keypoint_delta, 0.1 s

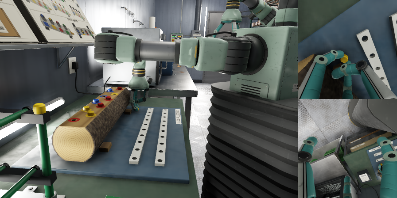R 391 -7 1079, 0 100 0, -88 0 -47, 142, tips 0 -82 147, 71 41 147, -71 41 147. L -43 298 952, 0 100 0, 99 0 -10, 24, tips 0 -26 111, 16 -9 148, -15 -7 147. Base. Camera 331, 1 26 97, 100 -2 0

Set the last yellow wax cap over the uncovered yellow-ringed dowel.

R500500500500500500500500500 L500497500485501501514501499t500500500i489501496m510500496 B500500500
